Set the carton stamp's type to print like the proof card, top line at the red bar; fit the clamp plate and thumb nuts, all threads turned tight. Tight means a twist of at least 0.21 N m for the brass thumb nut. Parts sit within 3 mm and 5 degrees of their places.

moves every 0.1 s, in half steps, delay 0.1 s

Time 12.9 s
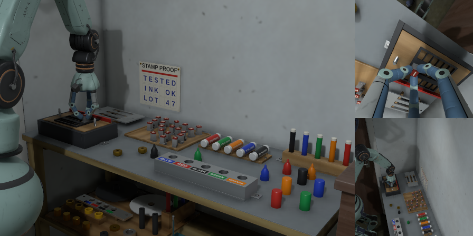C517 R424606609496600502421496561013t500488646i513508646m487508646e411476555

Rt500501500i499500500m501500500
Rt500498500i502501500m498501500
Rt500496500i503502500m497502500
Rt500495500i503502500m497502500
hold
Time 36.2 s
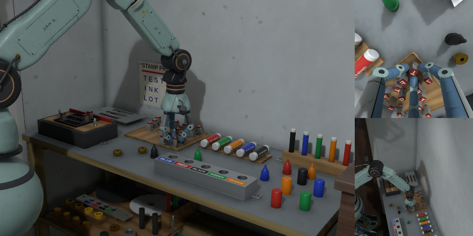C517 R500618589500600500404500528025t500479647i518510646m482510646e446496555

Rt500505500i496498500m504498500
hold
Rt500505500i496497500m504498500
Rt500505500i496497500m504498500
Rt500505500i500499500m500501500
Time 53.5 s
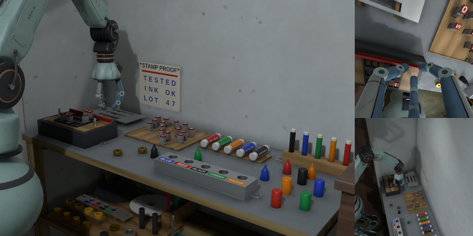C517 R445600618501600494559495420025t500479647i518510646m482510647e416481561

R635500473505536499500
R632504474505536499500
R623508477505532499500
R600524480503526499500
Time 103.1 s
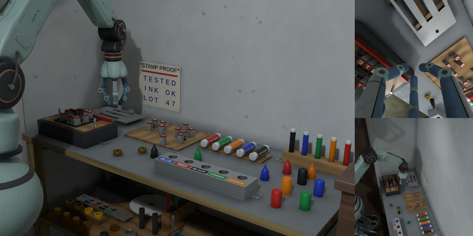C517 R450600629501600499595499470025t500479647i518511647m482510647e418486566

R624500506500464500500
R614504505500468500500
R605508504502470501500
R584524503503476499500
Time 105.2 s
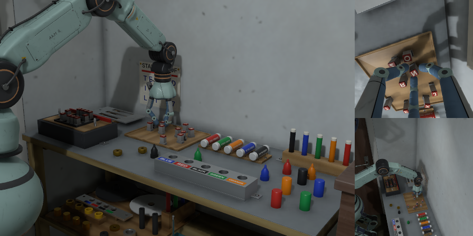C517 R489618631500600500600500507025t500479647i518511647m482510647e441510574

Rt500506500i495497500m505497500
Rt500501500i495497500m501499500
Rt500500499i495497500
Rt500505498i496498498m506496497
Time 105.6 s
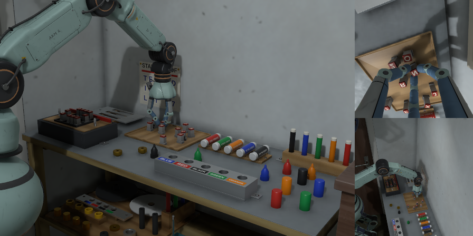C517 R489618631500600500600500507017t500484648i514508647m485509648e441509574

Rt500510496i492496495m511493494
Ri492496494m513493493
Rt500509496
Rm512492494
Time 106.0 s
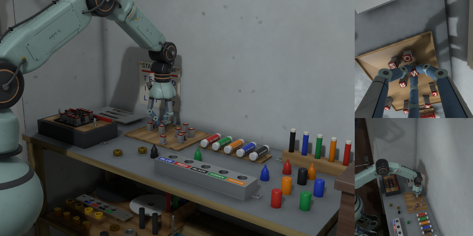C517 R489618631500600500600500507014t500486647i512507646m486509647e441510574

hold
Rm511491494
hold
R498496499500498500500
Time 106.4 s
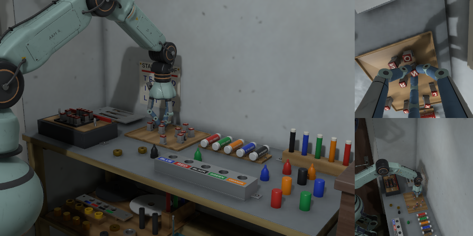C517 R489618631500600500600500507014t500486647i512507646m486509647e441510574

R484474495498492499500
R466446491498482499500
R439420485497468498500
R417410479495456497500
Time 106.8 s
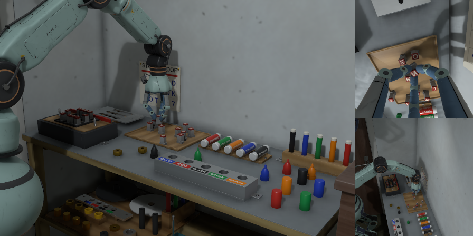C517 R483610630501600500598499517014t500486647i512507646m486509647e438504573

R395428473493444496500
R379454468492434498500t500510495i489496495m513489492
R367478465490428497500t500511495i488495494m514489491
R365494464489430498500m515488491
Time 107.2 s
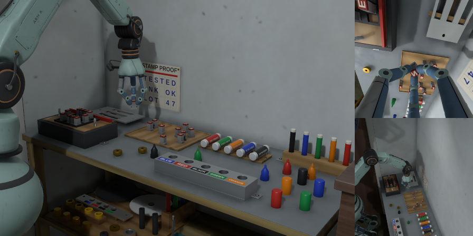C517 R460596623505600497582497558013t500486647i512507646m486509647e424486564

R365500464488430500500i488494494
R375500468488432500500
R389500471488440500500m514489491
R408500475490450501500
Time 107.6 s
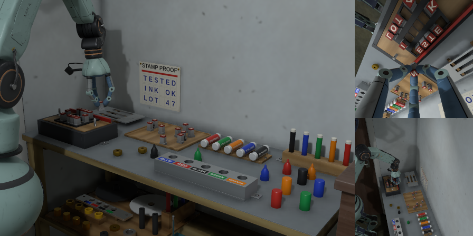C517 R432596616510599493542502591013t500486647i512507646m486508647e411478558

R436504483495466501500
R461508491496480502500
R484518495t500510495i491496495m512490492
R494528499t500508496i493497497m510491494
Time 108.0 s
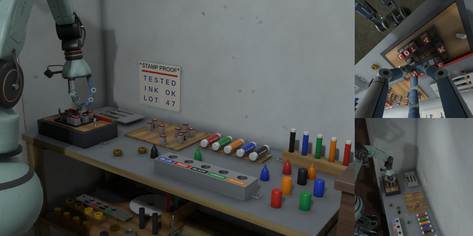C517 R420597612512599491521506598013t500486647i512507646m486508647e405475556

R500530500
R500524500500500500500m511490493
R500512500
hold
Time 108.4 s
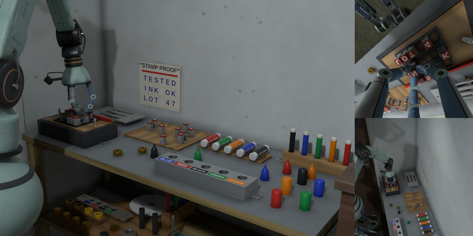C517 R420603612512599491521507598014t500486647i512507646m486508647e406477560

R500500500
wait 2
R500500500501496503500
R502500501501492505500
R502504501
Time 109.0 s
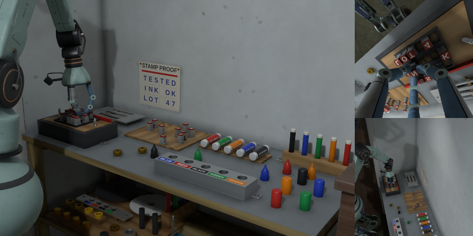C517 R420603612511599491520507598014t500486647i512507646m486508647e406477560

R500506500
R498508499
R500508500
R501508498
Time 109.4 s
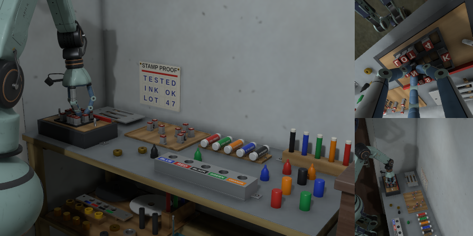C517 R420604612510599492517506598014t500486647i512507646m486508647e406478560

R501506498
R500504500
hold
R500500500
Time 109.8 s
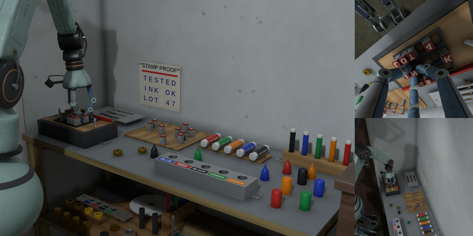C517 R420606612510599492517506598014t500486647i512507646m486508647e407478561

hold
Rt499507497i495498498m509492495
Rt500502499i498499499m503497498
Rt500499500i501501500m499500500
Rt500497500i503502500m497502500
Rt500495500i504503500m496502500
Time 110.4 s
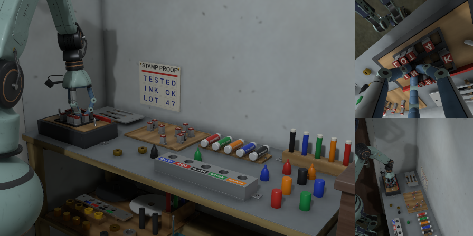C517 R420606612510599492517506598016t500484647i513507646m485509647e407478561

Rt500494499i505503500m496502499
Rt500496500m498501500
Rt500499500
Rm501500500
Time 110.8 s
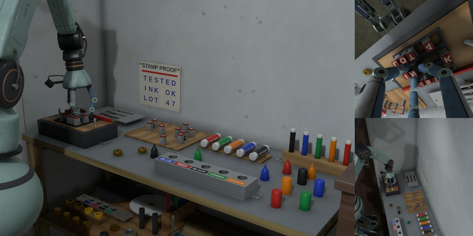C517 R420606612510599492517506598026t500479646i517510646m481511647e407478561

hold
R500498500
R500490500
R500482500
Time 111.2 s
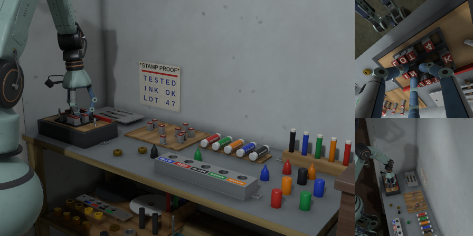C517 R420605612510599492517506598026t500479647i518511646m482511647e407478561

R503476499
R507474500502498501500
R524482498501492503500
R546494497499484502500
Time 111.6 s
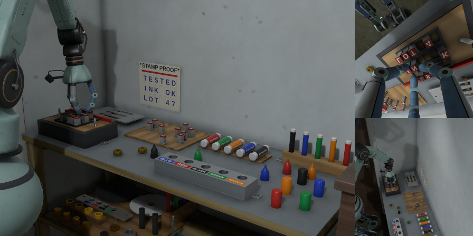C517 R420601612509599492517506598026t500479647i518511646m482511647e406476557

R570500495498476503500
R588500492500470504500
R607500489501464505500
R619500487501458505500
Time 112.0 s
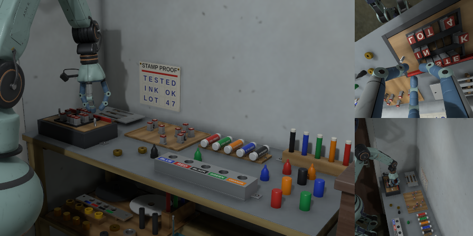C517 R434600611508599493500507600026t500479647i518511646m482511647e411477556

R629500486500454504500
R635500487500454504500
R635502487501454505500
R634500486502452504500
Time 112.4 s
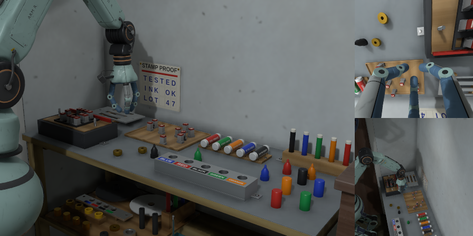C517 R462600608504600496468505595026t500479647i518511646m482511647e422481557

R627500487501454503500
R619502487501458503500
R604506490503464502500
R591514491503468502500
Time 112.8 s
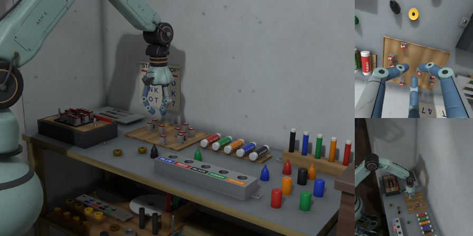C517 R489600606501600498438502579026t500479647i518511646m482511647e436489558

R570534492502474501500
R549552496500482500500
R524552498501490498500
R508542498
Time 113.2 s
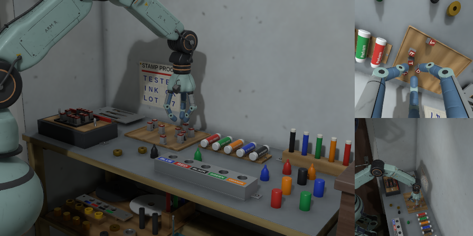C517 R505607604499600500424500565026t500479647i518511646m482511647e446500560

R501524498
hold
hold
hold
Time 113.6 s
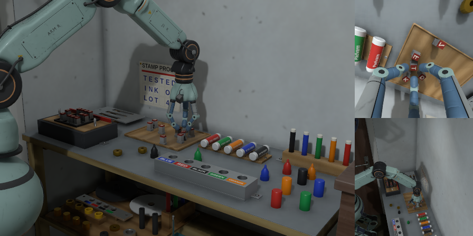C517 R507613604500600500423500564026t500479647i518511646m482511647e448503560

R500510500500502500500
R502520501
R502522501
R499520502
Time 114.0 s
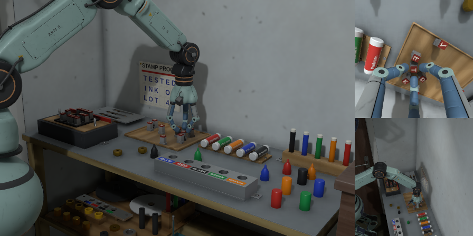C517 R507615604500600500424500565026t500479647i518511646m482511647e449504561

R500514500
R500508500
hold
hold
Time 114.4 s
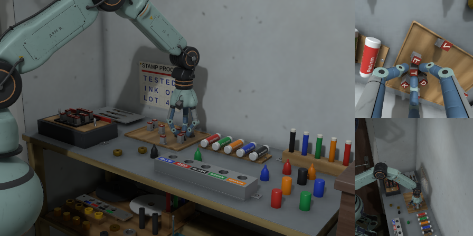C517 R507618604500600500424500565026t500479647i518511646m482511647e450505562

Rt500505500i496498500m504497500
hold
Rt500505500i496498500m505497500
Rt500505500i496497500m505497500
Rt500501500i500499500m505497500
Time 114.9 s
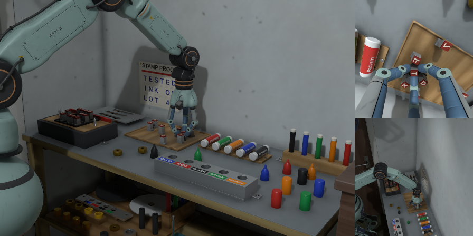C517 R507618604500600500424500565018t500484647i515509647m485508647e450505562

Rt500502499i499499499m502499499
Rt500506497i493496496m507496496
Rt500510495i488493493m510494493
Rt500508496i489493495m509495495
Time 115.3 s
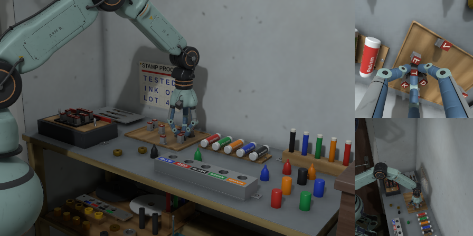C517 R507618604500600500424500565015t500485647i515509647m488507647e450505562

hold
hold
R485472502500512500500
R466444506500524500500
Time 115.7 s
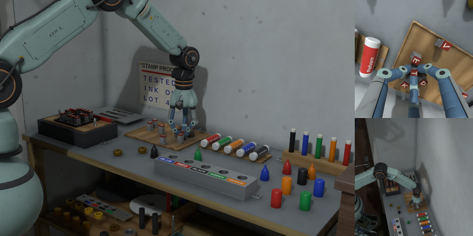C517 R507618604500600500424500565014t500485646i514509646m488507646e450505562

R441424509499542502500
R418424512501560503500
R398448516501578503500
R381480520500588504500t500509496i488492494m510495495
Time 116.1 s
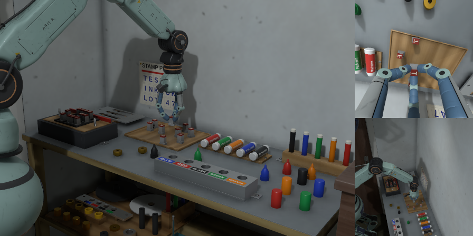C517 R495603606500600501447499585014t500485646i514509647m488506646e440493559

R370496523500596504500t500510495i487491492m512494493
R363500523500602504500t500511495
R362500521499602506500
R365500520499600506500
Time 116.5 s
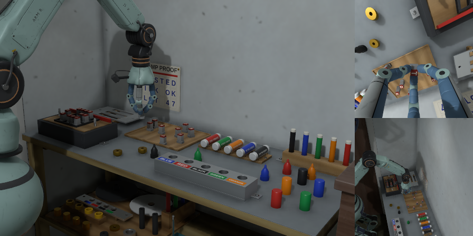C517 R467601610499600501516499599013t500485646i514509646m489506646e426483557

R377500520499594506500
R387500519497586505500
R406500517498570503500
R430504512500552504500
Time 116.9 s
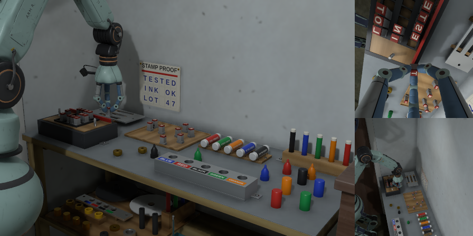C517 R440601614497600502576501565013t500486646i514509646m489506646e416478557

R456508507500532504500
R482510503501514503500
R495510501t500507497i491492495m508497497
R497510501500502500500
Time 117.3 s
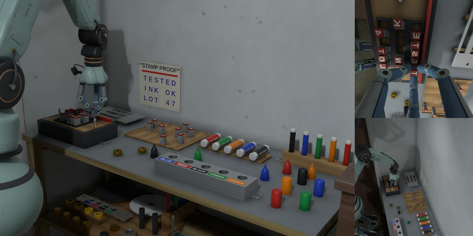C517 R430602616496600502590503544013t500486646i514509646m489506646e413478557

hold
Rm508497496
hold
hold
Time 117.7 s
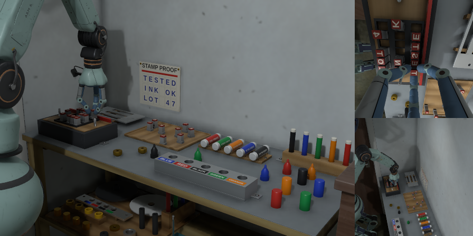C517 R429603616496600502590503543014t500485647i514508646m489507646e413478558

hold
R500500500501502498500
R501502498
hold
R500504500
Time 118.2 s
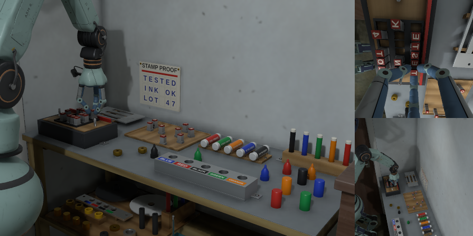C517 R429603616496600503591502542014t500485647i514508646m489507646e413478558

R499506502
R500508500
R500506500
R500506500
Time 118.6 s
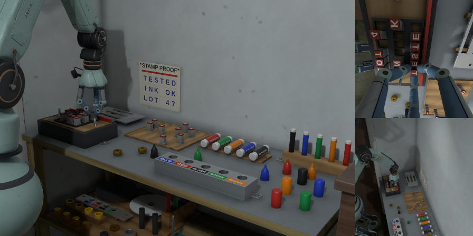C517 R429605616496600503591502542014t500485647i514508646m489507646e413479559

hold
Rt501508496i490492494m506497496
hold
hold
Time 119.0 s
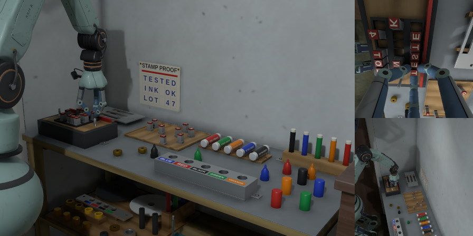C517 R429605616496600503591502542014t500485647i514508646m489507646e413479559

hold
Rt500504498i495496497m504498498
Rt500500501i500500501m500500501
Rt500498500i502501500m498501500
Rt500496500i503502500m496502500
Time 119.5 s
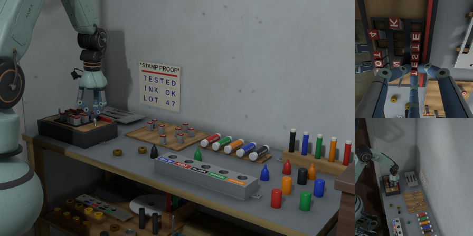C517 R429605616496600503591502542015t500484647i515509647m488507646e413479559

Rt500496499i503502499
Rm497502500
Rt500498500i501500500m497502500
hold
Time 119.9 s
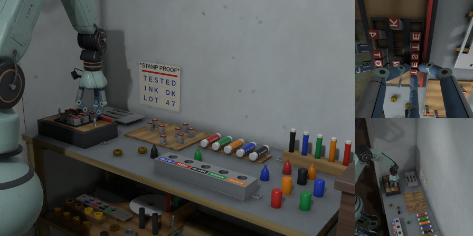C517 R429605616496600503591502542023t500480646i518511646m484509646e413479559

hold
hold
R500494500
R500486500
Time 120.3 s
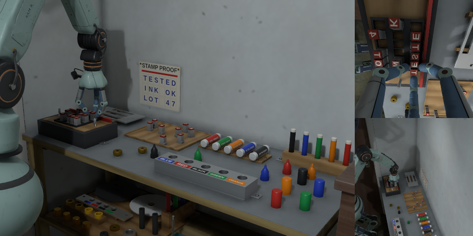C517 R429605616496600503591502542025t500480646i518510647m482510646e413479559

R501480498
R503476499
R519478500500496500500
R542488499500492500500
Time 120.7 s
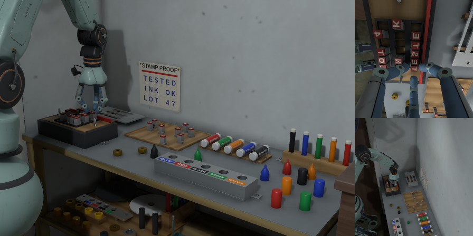C517 R430601616497600503591502542025t500479647i518510647m482510646e412477557

R569498497501486498500
R594500495501480498500
R613500493499476497500
R630502493498472496500
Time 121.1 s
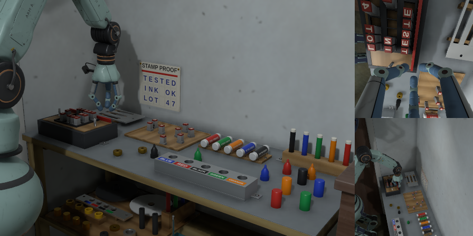C517 R444600615497600503586501551025t500479647i518510647m482510646e417479556

R643502494499470497500
R647500494499470497500
R644500492499470495500
R641502493499468495500
